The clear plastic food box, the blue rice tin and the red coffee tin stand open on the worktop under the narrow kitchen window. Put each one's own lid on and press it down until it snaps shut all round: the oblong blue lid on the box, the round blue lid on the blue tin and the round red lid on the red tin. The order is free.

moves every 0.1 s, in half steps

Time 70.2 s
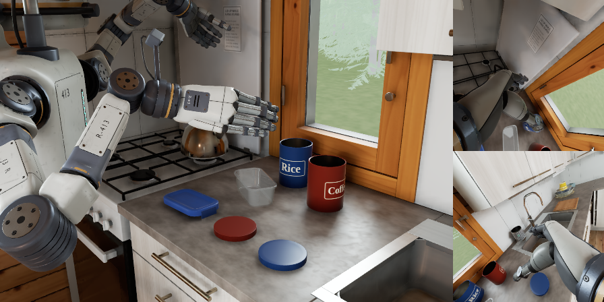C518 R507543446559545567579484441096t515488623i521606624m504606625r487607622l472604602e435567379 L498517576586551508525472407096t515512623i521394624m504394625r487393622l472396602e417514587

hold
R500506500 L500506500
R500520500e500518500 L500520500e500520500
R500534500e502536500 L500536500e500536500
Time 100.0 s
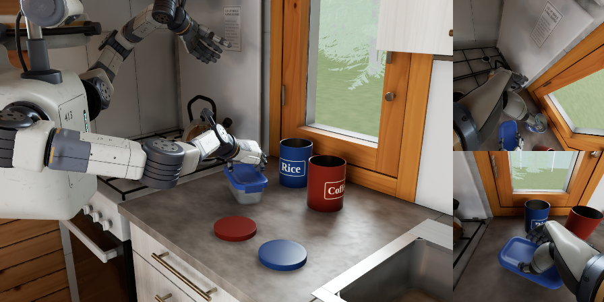C518 R511606548494580560594485531058t513508624i521582625m504582625r485583623l473584609e466569448 L498528576586551508525472407096t515512623i521394624m504394625r487393622l472396602e417526587

R502484498t500499500r497502501
Rt502503501r500500499
R498498500r502500498
Rr502499498
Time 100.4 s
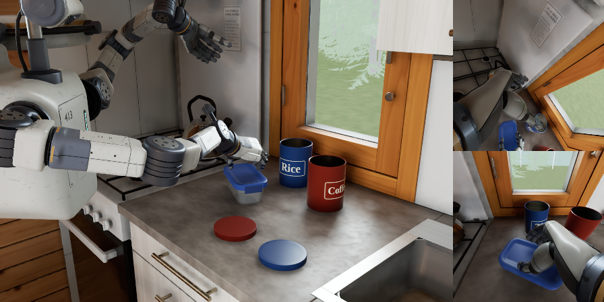C518 R511604548492580560594486531057t514510625i521582625m504582625r485584622l472584609e467567448 L498528576586551508525472407096t515512623i521394624m504394625r487393622l472396602e417526587

Rr503499499
R500498496t501494500i500507500m500507500r502506499l500506500
R499484486t501482500i500519500m500519500r502516499l500514496
R496468470500502500500t501479499i500520500m500522500r501520500l500516494
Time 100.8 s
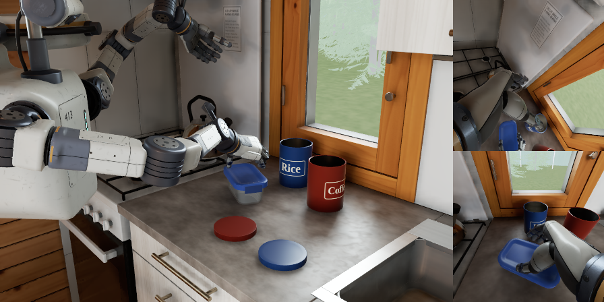C518 R511602546492580560594486531080t515499626i521595626m504594626r487593622l472593608e467567446 L498528576586551508525472407096t515512623i521394624m504394625r487393622l472396602e417526587

R494462447t500483498m500517500l500513494
R494462425500504500500i500507498
R491468411500512500500r500505500e505490412
R486472403500520500500e497492407
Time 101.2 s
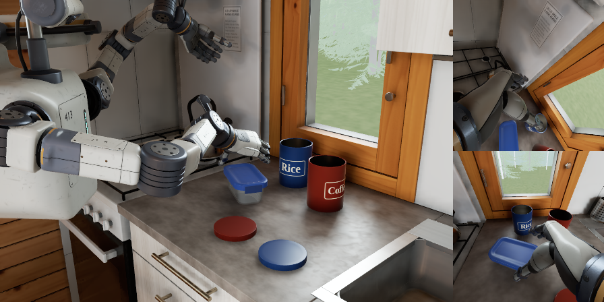C518 R509594529497579561596486523096t515488623i521603625m504606626r488606622l472604603e469565430 L498528576586551508525472407096t515512623i521394624m504394625r487393622l472396602e417526587

R486476401500520502500e491494413
R488478399500518502500e483496410
R488478399500514500500e477492412
R486478399500514502500e471488413
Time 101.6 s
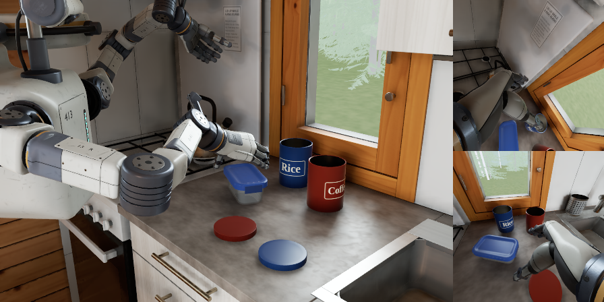C518 R507589507505579561598485510096t515488623i521603625m504606626r488607622l472604603e466564410 L498528576586551508525472407096t515512623i521394624m504394625r487393622l472396602e417526587

R486478397498514502500e465486415
R488480397498512502500e458484418
R488480399500512500500e450482420
R488478397500514500500
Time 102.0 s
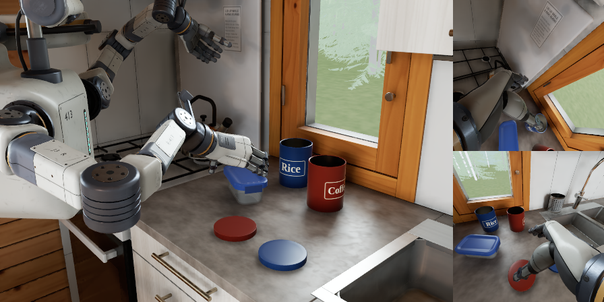C518 R504584484512579560599486500096t515488623i521603625m504606626r488607622l472604603e457560392 L498528576586551508525472407096t515512623i521394624m504394625r487393622l472396602e417526587

R488476397500514502500
R488478399500512502500
R488478399498512500500
R488478397498514500500
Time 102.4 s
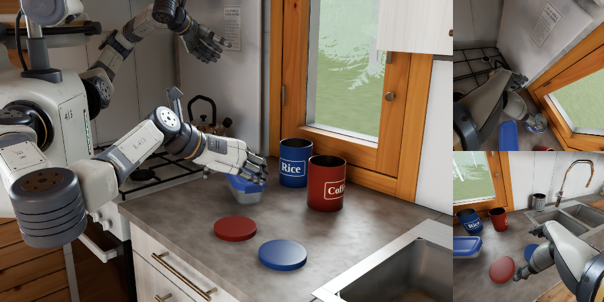C518 R502579461517580558598486490096t515488623i521603625m504606626r488607622l472604603e442556376 L498528576586551508525472407096t515512623i521394624m504394625r487393622l472396602e417526587

R488478399500514500500
R488478399500514500500
R488480401500514502500
R488478401500514502500
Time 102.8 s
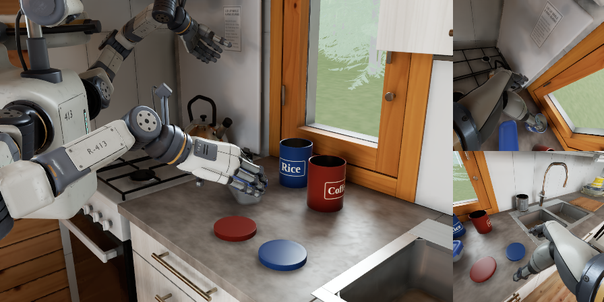C518 R499574439523579556597487479096t515488623i521603625m504606626r488607622l472604603e422552367 L498528576586551508525472407096t515512623i521394624m504394625r487393622l472396602e417526587

R489480409498512500500
R493482419498510500500
R493486435500508500500
R494490451500506500500
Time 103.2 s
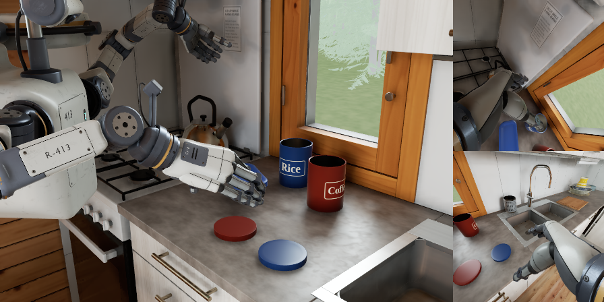C518 R498570423528579554595486472096t515488623i521603625m504606626r488607622l472604603e407550364 L498528576586551508525472407096t515512623i521394624m504394625r487393622l472396602e417526587

R498496476
R501498492
hold
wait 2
Lt500503499i500496498m500498499
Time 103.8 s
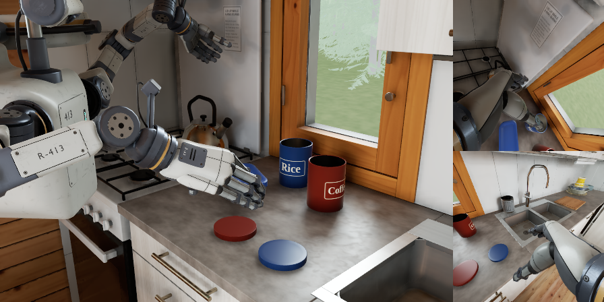C518 R498570420528580554595486471096t515488623i521603625m504606626r488607622l472604603e405549364 L498528576586551508525472407096t515512623i521394624m504394625r487393622l472396602e417526587

Lt500511495i500486493m500491496r500495498l500498499
Lt500518489i500481488m500485491r500489494l499493495
Lt504521485i500480486m500484489r500480487l498485488
Lt500514488i500486487m500485487r500484488l498483485
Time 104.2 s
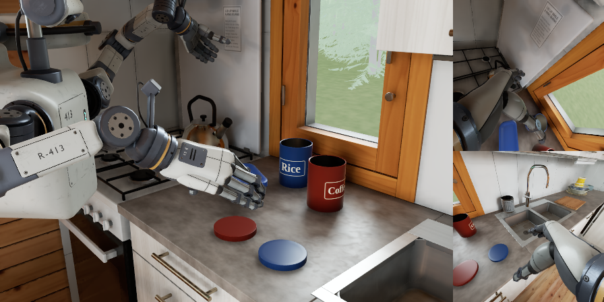C518 R498570421528580554595486471096t515488623i521603625m504606626r488607622l472604603e405549364 L498528576586551508525472407096t517532611i521376613m504378616r487379613l471386596e417526587

Lt501508493m500489491r500491492
Lt497503497i500496496r500494494
Lt499501499m500497498l499496495
Lt499500499r500496497
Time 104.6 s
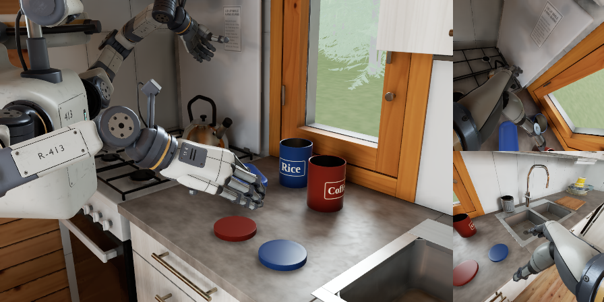C518 R498570421528580554595486472096t515488623i521603625m504606626r488607622l472604603e405549364 L498528576586551508525472407096t515536607i521370607m504370609r487370605l469376585e417526587

L502504498498502500500
L507510493494504500500l500499499
L513522483488508501500
L518532473480512502500e504510502
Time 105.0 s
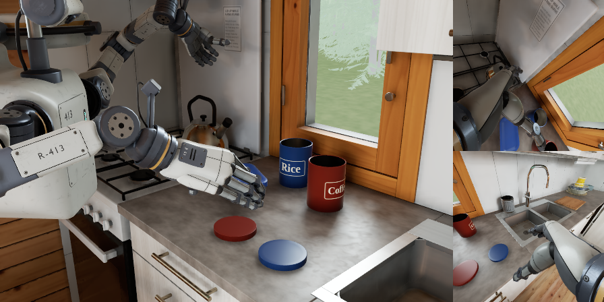C518 R498570421528580554595486472096t515488623i521603625m504606626r488607622l472604603e405549364 L500532573586552500521466408096t515536606i521370607m504369608r487369605l469375583e418527587

L521542462472516502500e504514504
L524550450464518501500e505520506
L525556438456520502500e507524507
L524558426448522504500e509532509
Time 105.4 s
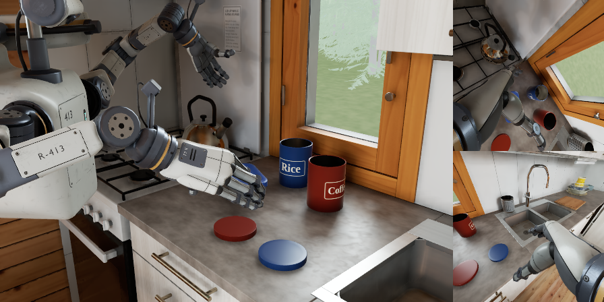C518 R498570421528580554595486471096t515488623i521603625m504606626r488607622l472604603e405549364 L505543560583549474510440420096t515536606i521370607m504369608r487369605l469375583e419531588

L519556413438522503500e511536507
L512552399427520506500e511538507
L507542390419518509500e511542507
L501528386411516513500e514546505
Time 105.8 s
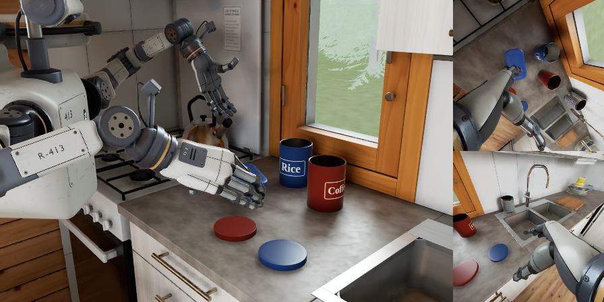C518 R498570421528580554595486471096t515488623i521603625m504606626r488607622l472604603e405549364 L507552536575527440506407465096t515536606i521370607m504369608r487369605l469375583e421539590

L495510385404512516500e514554505
L493490391398506522500
L494474401391500529500
L498460420389496537500
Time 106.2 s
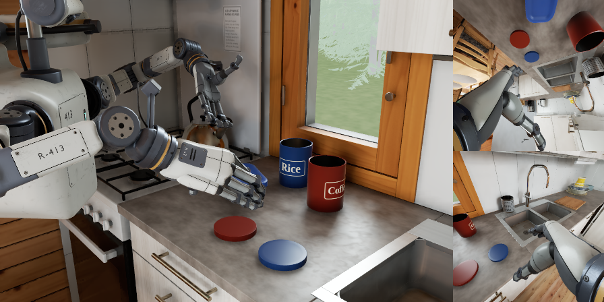C518 R498570421528580554595486471096t515488623i521603625m504606626r488607622l472604603e405549364 L506547513573489433523411540096t515536606i521370607m504369608r487369605l469375583e424549590

L507452442386492543500e519562491
L519452465386490551500e515566491
L531462486387488561500e515564487
L544478506388484569500e513562485
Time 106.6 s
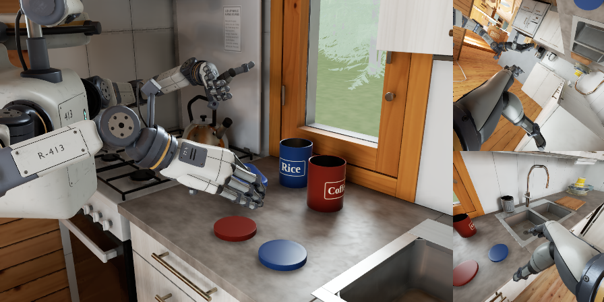C518 R498570421528580554595486472096t515488623i521603625m504606626r488607622l472604603e405549364 L511538508588475460538488592096t515536606i521370607m504369608r487369605l469375583e428562589

L551500516394482574500e511560483
L554526522402484576500e512558479
L554552522407484581500
L551580516413484587500
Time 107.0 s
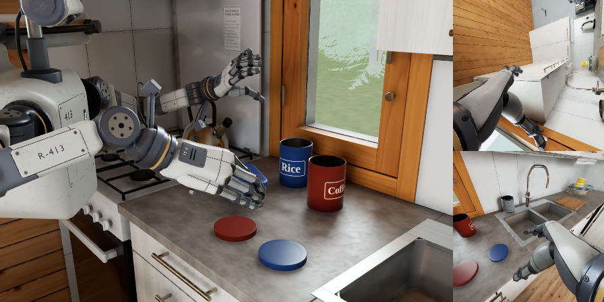C518 R498570421528580554595486471096t515488623i521603625m504606626r488607622l472604603e405549364 L524547513597512479508568573096t515536606i521370607m504369608r487369605l469375583e430574584

L538600505421486588500
L523614492429488589500e506548472
L508622479439490587500e506544472
L493622467447492584500
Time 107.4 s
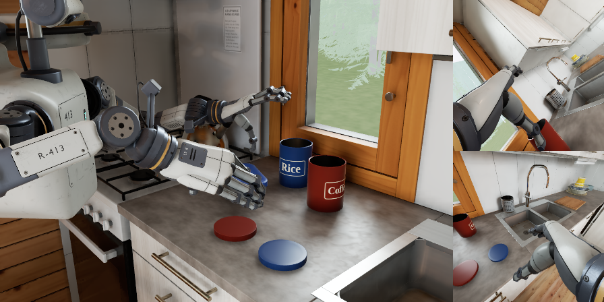C518 R498570421528580554595486471096t515488623i521603625m504606626r488607622l472604603e405549364 L527574510575558468450581529096t515536606i521370607m504369608r487369605l469375583e432585579

L477616458455494579500
L464608453464496573500
L456594452470498568500
L450580454477500562500e504524478
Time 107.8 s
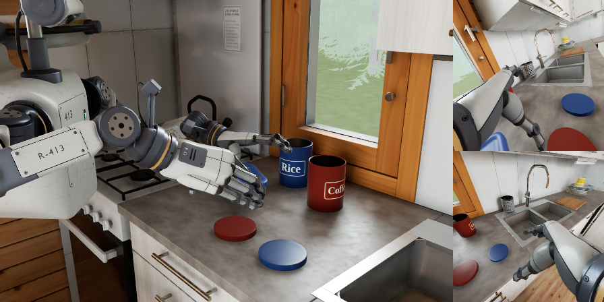C518 R498570421528580554595486471096t515488623i521603625m504606626r488607622l472604603e405549364 L517597499537578450413548509096t515536606i521370607m504369608r487369605l469375583e433591573

L447566456482502555500e504524478
L451552460486502545500
L458540469489502535500
L468528477492504527500
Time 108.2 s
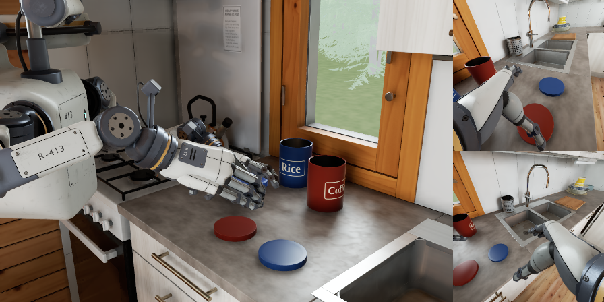C518 R498570421528580554595486471096t515488623i521603625m504606626r488607622l472604603e405549364 L506608490511580441402519507096t515536606i521370607m504369608r487369605l469375583e433596569

L477518486497504518500
L489508493499500508500
hold
L500500500500500502500
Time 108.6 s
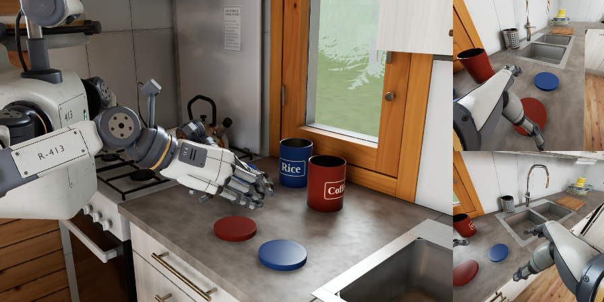C518 R498570421528580554595486472096t515488623i521603625m504606626r488607622l472604603e405549364 L503610489506580440401513508096t515536606i521370607m504369608r487369605l469375583e433596569

hold
hold
L498520498t500494506i500510508m500510508r500510508l503508509
L496540496500502498500t500491508i500505504m500504503r500506505l502505506
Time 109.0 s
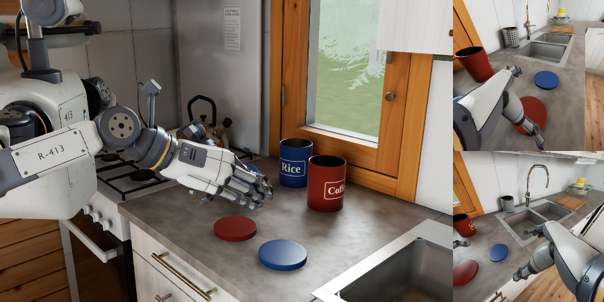C518 R498570421528580554595486472096t515488623i521603625m504606626r488607622l472604603e405549364 L503612488505580441401512508096t515534609i521374611m504374612r487373608l470378587e433596569

L496550494t500494505i500503502m500502501r500506504
L496554494t500501500i500504503m500504503r500504503l501504504
L498546496t500500501r500504503
L498536498t500499501i500504503
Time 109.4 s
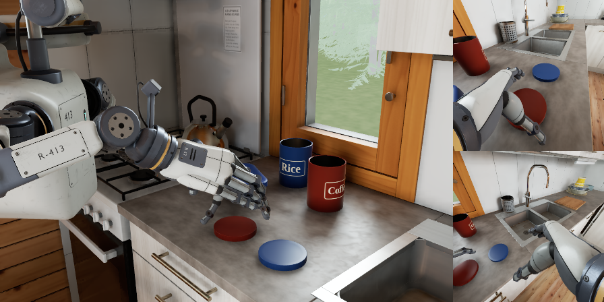C518 R498570421528580554595486472096t515488623i521603625m504606626r488607622l472604603e405549364 L502623487505580440401513509096t515530613i521379614m504378616r487379613l472383593e429599567

L500518500t500496502i500503502m500503502
L500506500t500496502r500501501
hold
Lt500489505i500506503m500505502
Lt500498501i500499500m500501500
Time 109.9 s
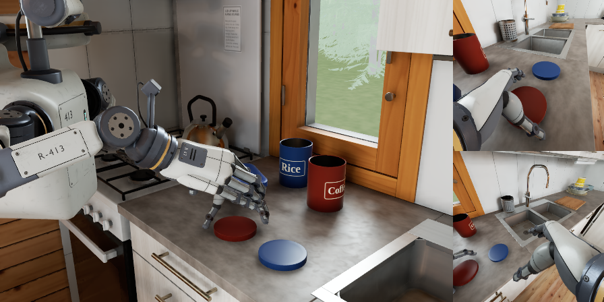C518 R498570421528580554595486472096t515488623i521603625m504606626r488607622l472604603e405549364 L502624487505580440401513509096t515524616i521382616m504381617r487380614l472384593e428600566

L500504500t500492504i500503502m500502501
L500508500t500505498i500497499m500498500
L500512500
L500512500
